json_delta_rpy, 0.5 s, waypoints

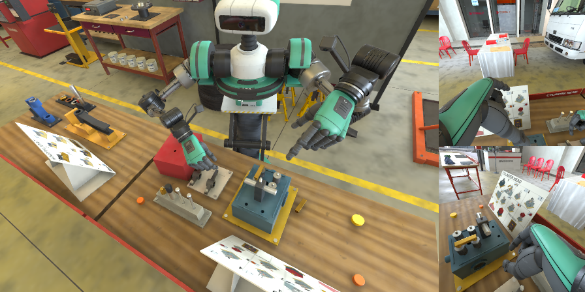R 477 -86 1039, -18 50 -85, 94 34 0, 11, tips 15 28 124, 15 66 126, 7 44 74, -10 40 66, -22 39 59. L 571 149 1278, 0 -58 -81, -98 16 -11, 72, tips 15 12 123, 15 -105 124, 7 -44 74, -10 -40 66, -21 -39 60. Base. Camera 938 73 1647, -66 -19 -73, -17 98 -10

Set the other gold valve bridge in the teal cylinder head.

{"right": {"position": {"x": 0.0, "y": 0.1, "z": 0.0}, "rotation": {"roll": -0.1, "pitch": -0.1, "yaw": 0.2}, "grip": 0.11, "thumb": {"thumb_x": 0.0, "thumb_y": 0.1, "thumb_z": 0.0}, "index": {"index_x": -0.2, "index_y": -0.2, "index_z": 0.0}, "middle": {"middle_x": 0.0, "middle_y": 0.1, "middle_z": 0.2}, "ring": {"ring_x": 0.0, "ring_y": 0.0, "ring_z": 0.1}, "little": {"little_x": 0.4, "little_y": 0.0, "little_z": -0.7}}, "left": {"position": {"x": -14.4, "y": 43.0, "z": -115.1}, "rotation": {"roll": 21.8, "pitch": -8.2, "yaw": -30.7}, "thumb": {"thumb_x": -0.1, "thumb_y": -0.3, "thumb_z": 0.1}, "index": {"index_x": 0.1, "index_y": -0.2, "index_z": 0.4}, "middle": {"middle_x": 0.0, "middle_y": 0.0, "middle_z": -0.1}, "ring": {"ring_x": 0.1, "ring_y": 0.1, "ring_z": 0.6}, "little": {"little_x": 0.4, "little_y": 0.1, "little_z": 0.1}}, "base": {"forward": 0.3, "left": 0.0, "turn_left": 0.0}}
